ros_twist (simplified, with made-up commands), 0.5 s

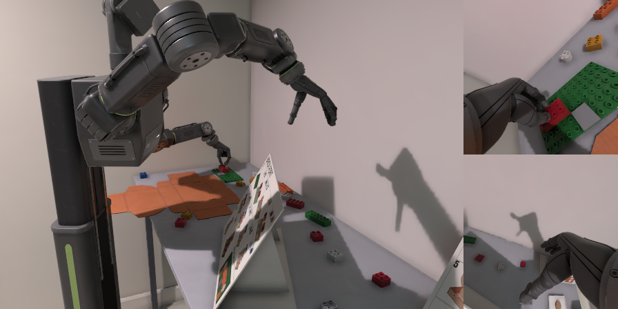R 557 -110 408, 0 0 -100, 100 0 0, 81, tips 13 -10 103, 18 89 104, 3 90 105, -11 90 102, -24 88 86. L 290 689 51, 0 0 -100, -92 -38 0, 7, tips 13 -29 105, 20 -49 105, 6 -49 105, -8 -34 56, -18 -32 50. Base. Camera 389 -998 570, -3 96 -27, 100 3 0

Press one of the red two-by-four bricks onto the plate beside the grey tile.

right_twist: {linear: {x: 0.000, y: 0.000, z: 0.000}, angular: {x: 0.00, y: 0.00, z: 0.00}}
right_gripper: {position: 0.081}
right_thumb: {thumb_x: 0.000, thumb_y: 0.000, thumb_z: 0.000}
right_index: {index_x: 0.000, index_y: 0.000, index_z: 0.000}
right_middle: {middle_x: 0.000, middle_y: 0.000, middle_z: 0.000}
right_ring: {ring_x: 0.000, ring_y: 0.000, ring_z: 0.000}
right_little: {little_x: 0.000, little_y: 0.000, little_z: 0.000}
left_twist: {linear: {x: -0.001, y: 0.000, z: -0.016}, angular: {x: 0.00, y: 0.00, z: 0.00}}
left_gripper: {position: 0.000}
left_thumb: {thumb_x: 0.001, thumb_y: -0.016, thumb_z: -0.004}
left_index: {index_x: 0.000, index_y: 0.011, index_z: 0.000}
left_middle: {middle_x: 0.001, middle_y: 0.011, middle_z: -0.002}
left_ring: {ring_x: 0.000, ring_y: 0.000, ring_z: 0.000}
left_little: {little_x: 0.000, little_y: 0.000, little_z: 0.000}
cmd_vel: {linear: {x: 0.000, y: 0.000}, angular: {z: 0.000}}
